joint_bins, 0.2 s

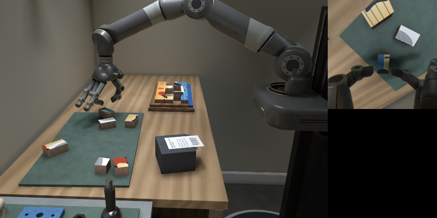R joints 18 57 10 59 -28 76 -81, 765 -146 76, 2 4 -100, 64 76 4, 41, tips 0 -34 158, 30 123 158, 0 31 160, -30 124 158. Torso joints 765. Base. Camera 457 1046 527, 5 -93 -37, -100 -5 0

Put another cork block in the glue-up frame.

126 131 127 122 126 131 126 68 128 128 128 128 128 128 128 128 128 128 129 127 128 128 128 128
